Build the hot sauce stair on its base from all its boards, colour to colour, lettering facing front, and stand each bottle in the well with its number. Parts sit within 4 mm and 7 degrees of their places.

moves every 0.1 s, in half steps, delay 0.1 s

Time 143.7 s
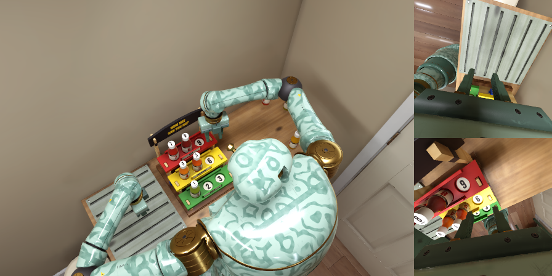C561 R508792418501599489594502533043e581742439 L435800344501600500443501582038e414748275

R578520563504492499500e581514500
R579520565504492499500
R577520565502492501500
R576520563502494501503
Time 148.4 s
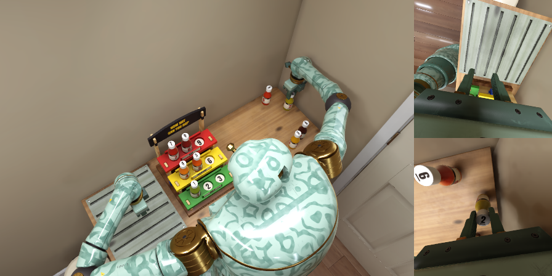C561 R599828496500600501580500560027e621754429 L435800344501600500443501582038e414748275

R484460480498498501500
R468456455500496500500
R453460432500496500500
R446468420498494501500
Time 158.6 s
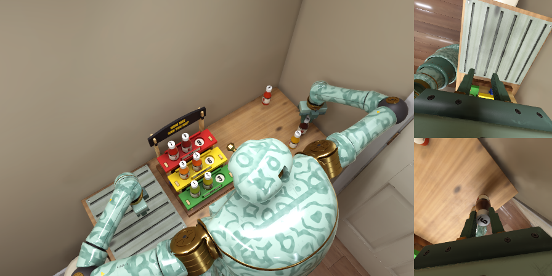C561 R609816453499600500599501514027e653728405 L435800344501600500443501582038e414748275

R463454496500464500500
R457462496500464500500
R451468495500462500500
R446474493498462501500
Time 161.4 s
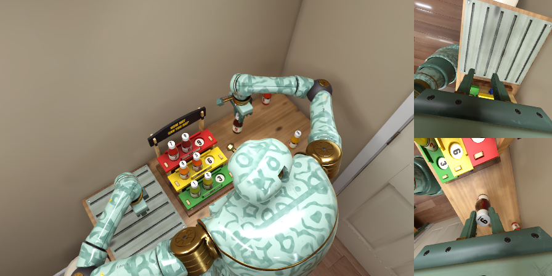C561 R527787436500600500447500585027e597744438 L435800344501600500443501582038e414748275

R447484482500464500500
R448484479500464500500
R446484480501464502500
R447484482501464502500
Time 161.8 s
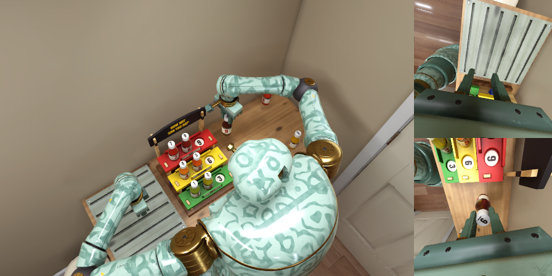C561 R515784432500600500425500567027e584744439 L435800344501600500443501582038e414748275

R447486482500464500500
R447486482500462500500
R447484482501462502500
R447484482501464502500e442506486
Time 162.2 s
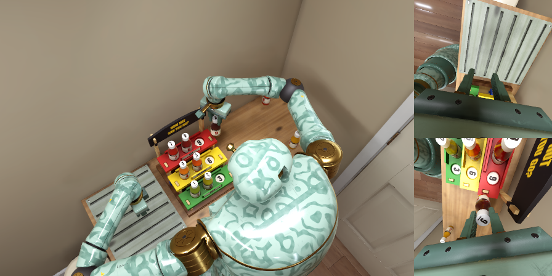C561 R503781428500600500410500543027e571743437 L435800344501600500443501582038e414748275

R447488482500464500500
R449492483500466500500
R458494485501472502500
R469500488501478502500
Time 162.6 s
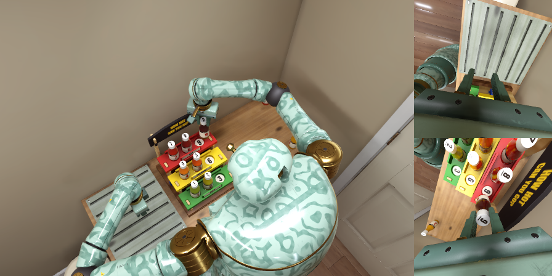C561 R491779424500600500402500517027e559744433 L435800344501600500443501582038e414748275

R484502494501486502500
hold
R501498498500500500500
hold
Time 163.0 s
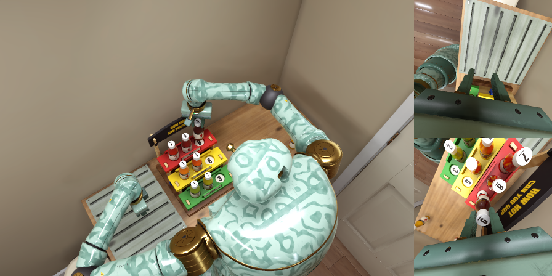C561 R488780424500600500400500509027e557745432 L435800344501600500443501582038e414748275

hold
hold
R503522495500502500500
R504544493500504500500
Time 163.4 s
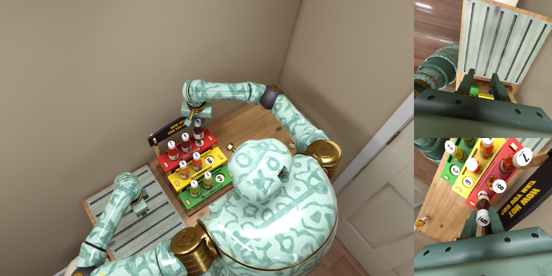C561 R488782423500600500400500510027e557747432 L435800344501600500443501582038e414748275

R502540493
R501526498
R501520498e500524492
R502518499
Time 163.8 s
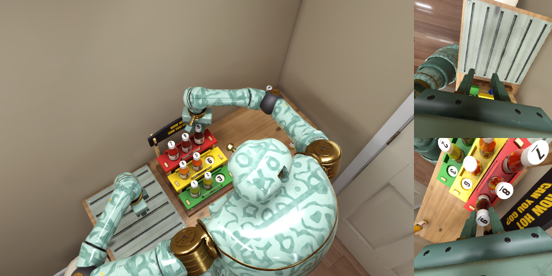C561 R488789422500600500401500511027e558753430 L435800344501600500443501582038e414748275

R502512499
R500504500
hold
hold
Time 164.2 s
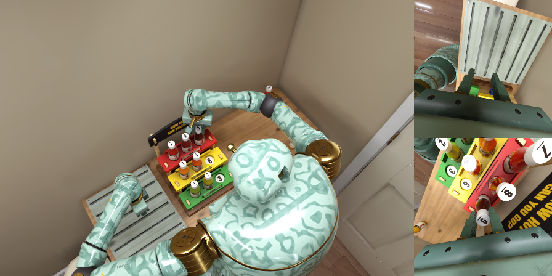C561 R488791422500600500401500511027e558754430 L435800344501600500443501582038e414748275

R500502500500500500513
hold
hold
hold
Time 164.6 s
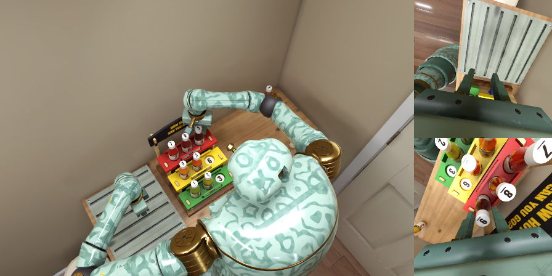C561 R488791422500600500401500511040e558755430 L435800344501600500443501582038e414748275

R502494499
R502464499
R502434501500504500500
R508420506498516501500
R518424513496528501500
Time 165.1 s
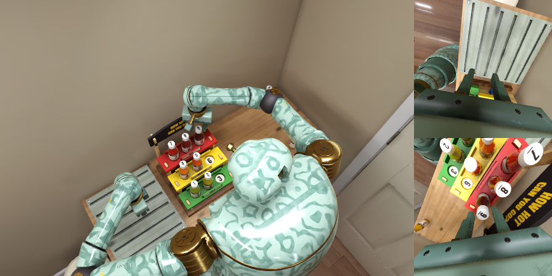C561 R489781423500600500401500514040e558744433 L435800344501600500443501582038e414748275

R539448528496534501500
R557476540494536502503
R563500544494536502500e568504520
R563518544496536501500e568518514
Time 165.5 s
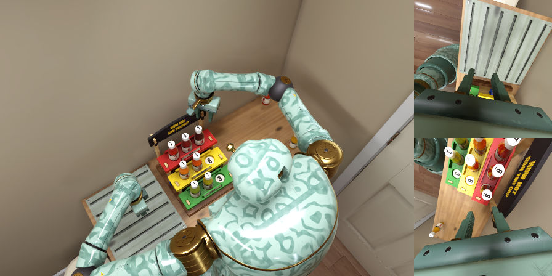C561 R498772429498600497408499539043e570739437 L435800344501600500443501582038e414748275

R561528545496536501500e569522509
R561530547494536502500e568522505
R561532547496536501500
R558530550497536503503
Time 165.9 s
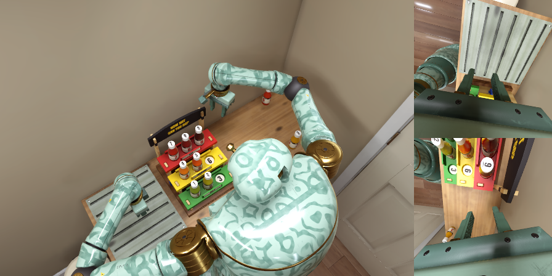C561 R512779440495600494422500563043e586743439 L435800344501600500443501582038e414748275

R558532550497536503500
R558532550497536503500
R556530550499536502500
R554530551499536502500
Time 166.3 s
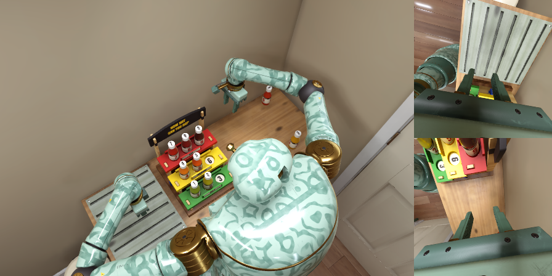C561 R524786451491599493443500582046e599747437 L435800344501600500443501582038e414748275

R554530551499536504500
R556532550499536504500
R557532552499536504500
R555530553499536504503
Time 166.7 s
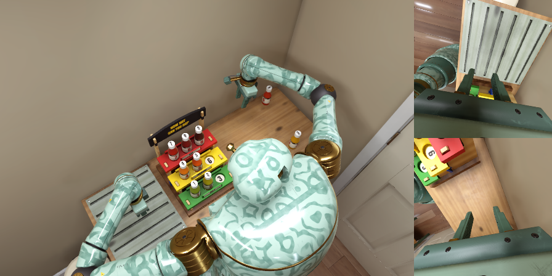C561 R536793462486599495467500594046e610750434 L435800344501600500443501582038e414748275

R553530554499536504500
R553530554499536504500
R553530554501536504500
R553530554501536504500
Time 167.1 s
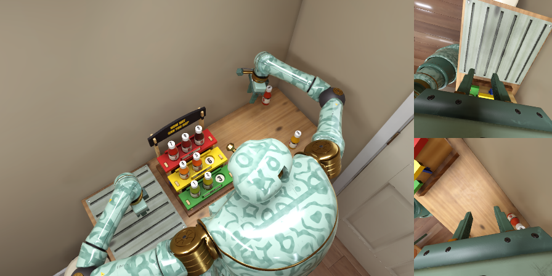C561 R548799475482598499494500600049e617751432 L435800344501600500443501582038e414748275

R553530555502538506500
R553530555502538506503
R555530555501536504500
R555530555503536503500
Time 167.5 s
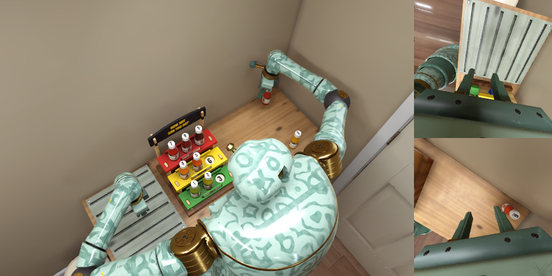C561 R560806487478598505523501597052e620752430 L435800344501600500443501582038e414748275

R555532555503536503500
R553530554503534503500
R544526546503530503500
R535520536503524503500
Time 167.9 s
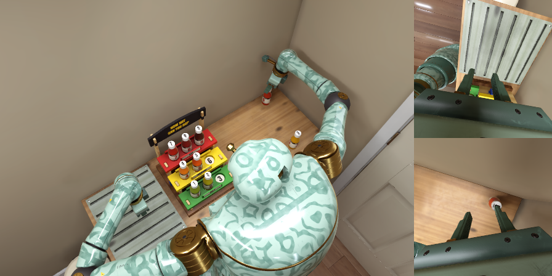C561 R572813499478597511548500588052e619754430 L435800344501600500443501582038e414748275

R518510520502514501500
hold
hold
hold
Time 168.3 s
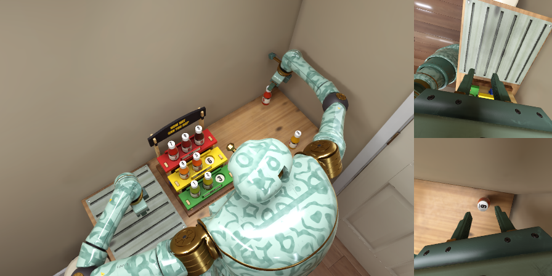C561 R575815503478596514555500583052e618755430 L435800344501600500443501582038e414748275

R502500499
hold
hold
hold
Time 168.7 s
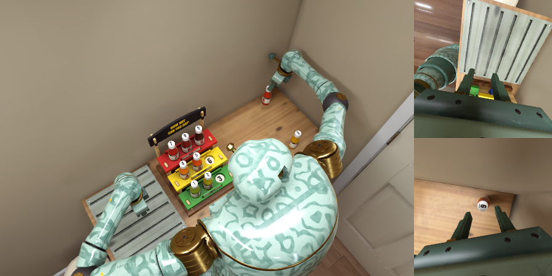C561 R575816503478596515555500583052e618755430 L435800344501600500443501582038e414748275

R491526505
R484552511502498501500
R482560511
R488550508
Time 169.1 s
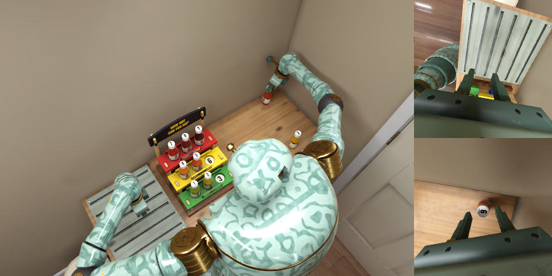C561 R572825505477596515554500584052e613759430 L435800344501600500443501582038e414748275

R493528504
hold
hold
R502498499500500500460
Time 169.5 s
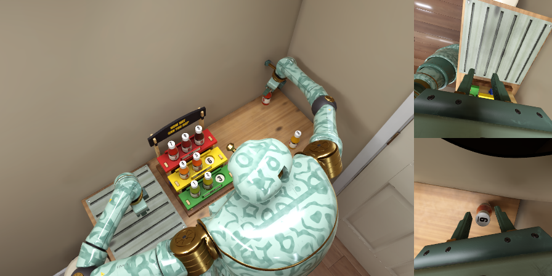C561 R572828505477596515554500584052e610760431 L435800344501600500443501582038e414748275

R501500498500500500460
R499498498500500500460
R500498500500500500490
R499496498500500500490
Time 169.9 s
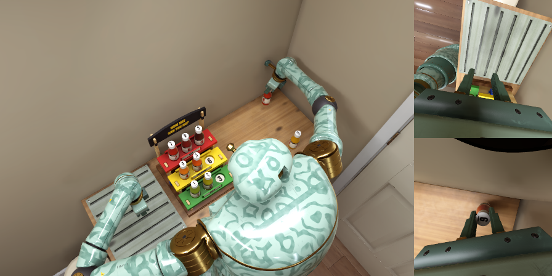C561 R572828505477596515554499584027e610760431 L435800344501600500443501582038e414748275

R493476490500494500490
R485456477500486500500
R470450453500476500500
R458454427500468500500
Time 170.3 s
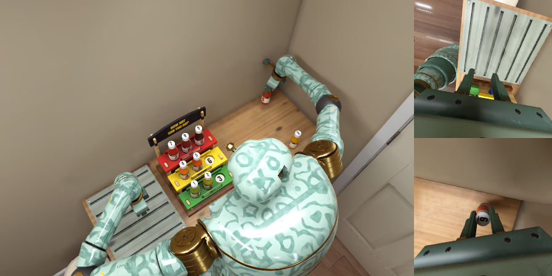C561 R568821500476596513545499589027e616758430 L435800344501600500443501582038e414748275

R450460412498464501500
R446466407498462501500
R444470406499462502500
R445472403498462501500
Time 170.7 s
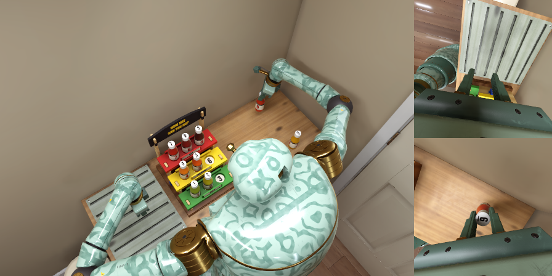C561 R557814480474596507519499598027e624755427 L435800344501600500443501582038e414748275

R445472403498462501500
R444470406498462501500
R444470406498464501500
R444470406498464501500
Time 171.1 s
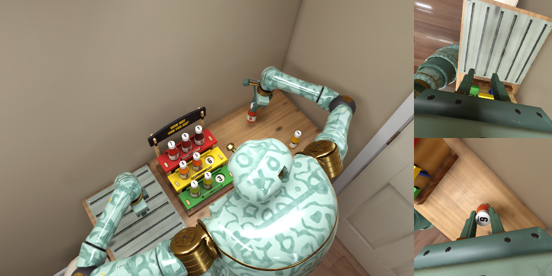C561 R545808460473596499492499600027e624755427 L435800344501600500443501582038e414748275

R442470408498462501500
R441470409499462502500
R441470411501462502500
R439470411500462500500
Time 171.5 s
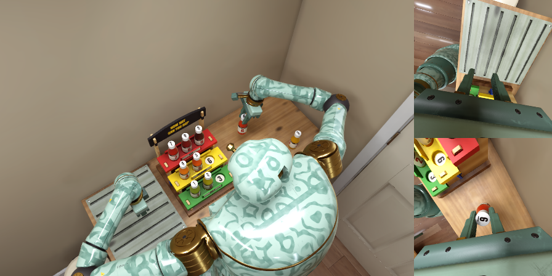C561 R532801440474596491464499593027e617756430 L435800344501600500443501582038e414748275

R438470414498464501500
R435470417498464501500
R433470419500464500500
R428470425500464500500
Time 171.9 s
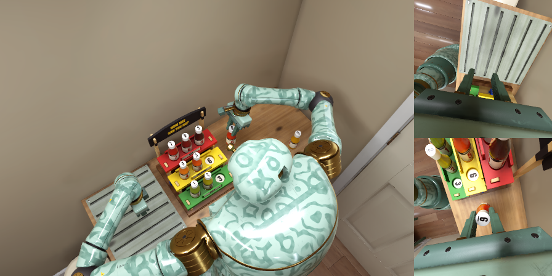C561 R518795421478596484440500580027e601757434 L435800344501600500443501582038e414748275

R424470432498464501500
R424476439498466501500
R436488450501470502500
R452498462501478502500e437512489
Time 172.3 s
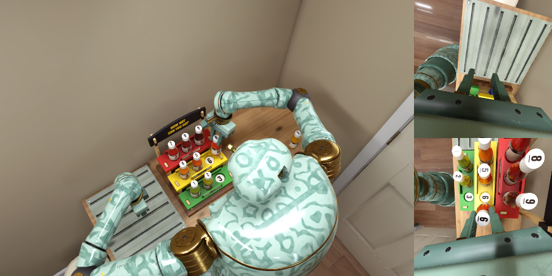C561 R502791408484596479421500562027e580755435 L435800344501600500443501582038e414748275

R475502478501488502500e466512491
hold
R502498499
hold
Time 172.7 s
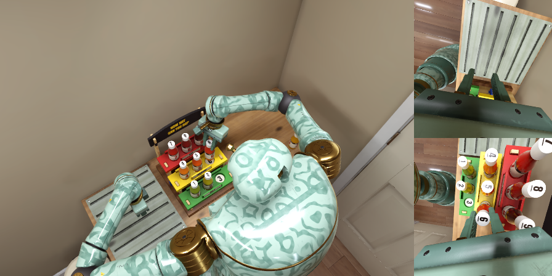C561 R499791405484596478418499558027e576757434 L435800344501600500443501582038e414748275

hold
R499522498
R501546498499500502500
R501542498
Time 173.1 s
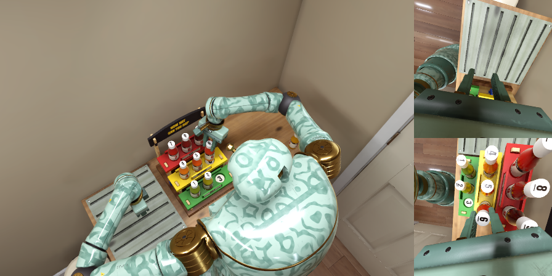C561 R499797405483596478418499558027e577761433 L435800344501600500443501582038e414748275

R502524499
R499520498
R500520500
R502512499
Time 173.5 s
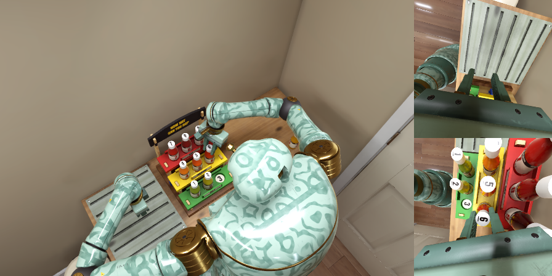C561 R499802405483596478418499558027e578764432 L435800344501600500443501582038e414748275

hold
hold
hold
R502506501499500498513
hold
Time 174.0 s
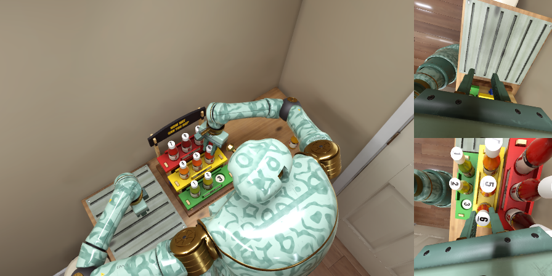C561 R499802405483596478418499558027e578764432 L435800344501600500443501582038e414748275

hold
hold
R503480503
R507450510
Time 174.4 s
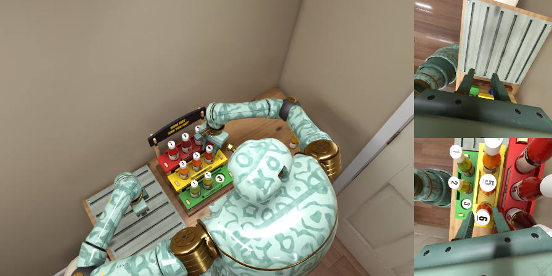C561 R499802405484596477418500558040e578764432 L435800344501600500443501582038e414748275

R524438518502508499500
R548450524503520497500
R570474528505528496503e570476513
R588502531505532494500e590492503
